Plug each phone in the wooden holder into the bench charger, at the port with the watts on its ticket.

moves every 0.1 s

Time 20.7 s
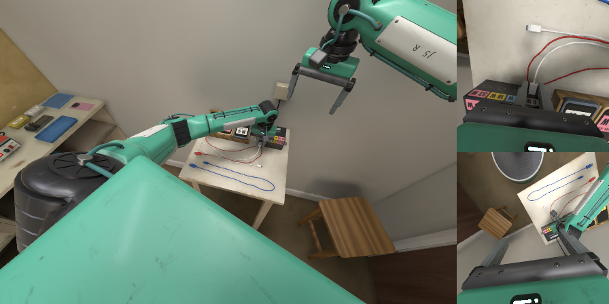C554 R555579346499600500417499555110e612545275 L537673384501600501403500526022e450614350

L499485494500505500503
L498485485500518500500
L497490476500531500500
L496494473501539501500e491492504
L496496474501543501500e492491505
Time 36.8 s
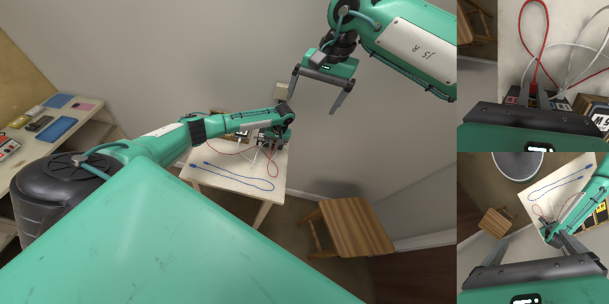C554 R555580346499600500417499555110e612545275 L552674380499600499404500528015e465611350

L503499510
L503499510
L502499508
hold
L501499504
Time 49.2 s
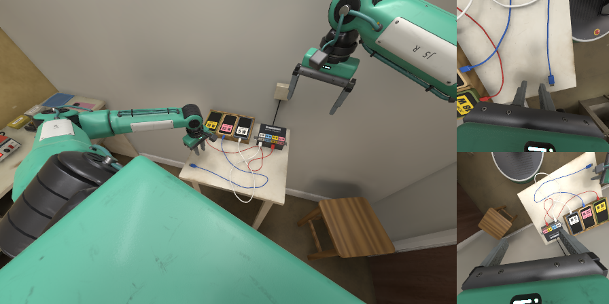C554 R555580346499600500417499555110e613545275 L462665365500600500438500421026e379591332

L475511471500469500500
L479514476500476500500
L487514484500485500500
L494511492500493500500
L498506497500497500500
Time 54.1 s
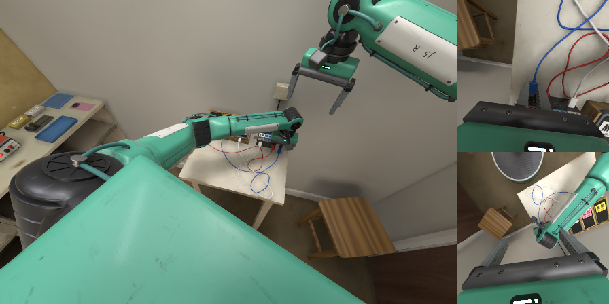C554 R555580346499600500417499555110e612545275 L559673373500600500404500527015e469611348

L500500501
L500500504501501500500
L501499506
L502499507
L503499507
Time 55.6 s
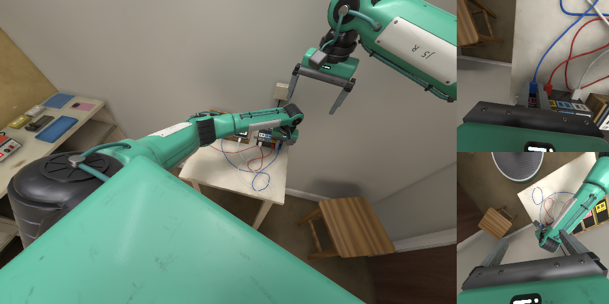C554 R555580346499600500417499555110e612545275 L560674378500600500404500528015e473610349

L499499496
hold
hold
hold
L499499496500500500510
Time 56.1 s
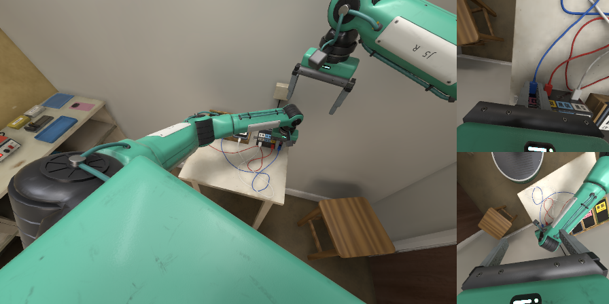C554 R554580346499600500417499555110e612545275 L560674378500600501404500528015e471610348

L499499496500500500507
hold
L500498499
L500495500
L500488499
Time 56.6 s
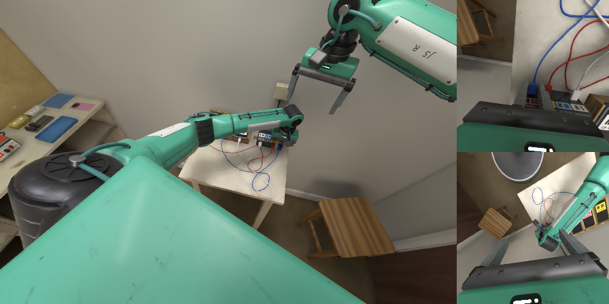C554 R555580346499600500417499555110e612545275 L560673377500600501404500528022e471610348

L499476496500500500508
L497463489e495488509
L496464488e495492506
L497480492e501502499
Le506511492
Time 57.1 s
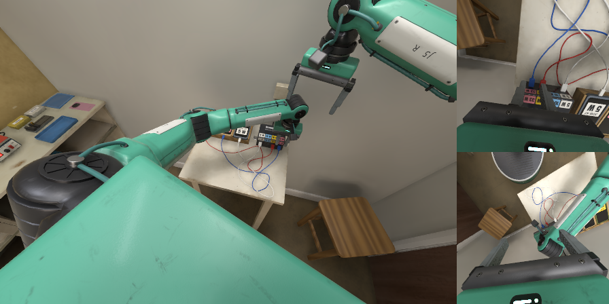C554 R555580346499600500417499555110e612545275 L559660374500600501404500528030e469608351

L499495495500500500530e505512492
L496479485e499506497
L493466474500500500500
L492464471
L492471474
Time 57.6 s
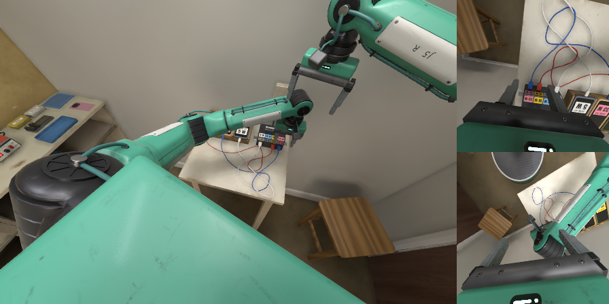C554 R555580346499600500417499555110e612545275 L556648365500600501404500528060e466611350

L495481481e498494504
L497488488e499492505
hold
L499498497
hold
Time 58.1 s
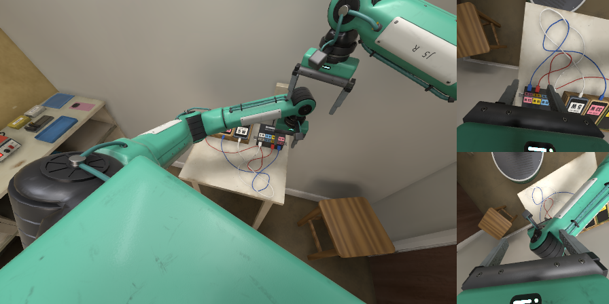C554 R555580346499600500417499555110e612545275 L555644360500600500404500528060e465609351

hold
hold
hold
hold
hold
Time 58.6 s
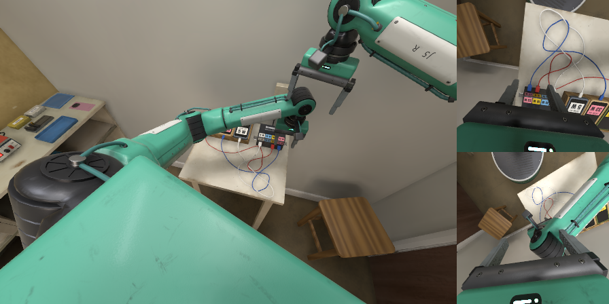C554 R555580346499600500417499555110e612545275 L555644360500600500404500528060e465609351

done
